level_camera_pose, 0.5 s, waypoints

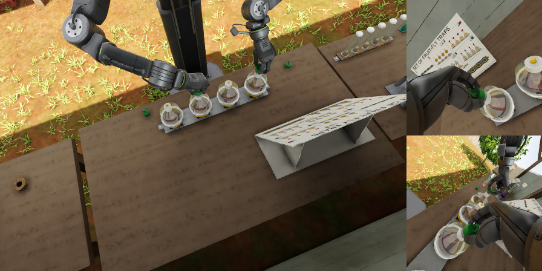R -75 677 456, 1 100 2, 90 -2 43, 21, tips 13 20 104, 20 53 106, 5 53 106, -9 36 47, -18 35 43. L 157 678 543, 1 100 0, -43 0 90, 21, tips 13 -21 104, 20 -54 105, 5 -54 106, -8 -36 47, -18 -35 43. Base. Camera 841, -8 92 38, 100 8 0
R481669364501600502590498543021t500500500i500500500m500500500r500500500l500500500 L539670386501600500457500590021t500500500i500500500m500500500r500500500l500500500 B500500500

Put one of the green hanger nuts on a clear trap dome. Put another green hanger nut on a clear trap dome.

R481671364501600502590498543006t501510498i499495499m500495498 L539671386501600500457501590007t501491498i499505499m500504498
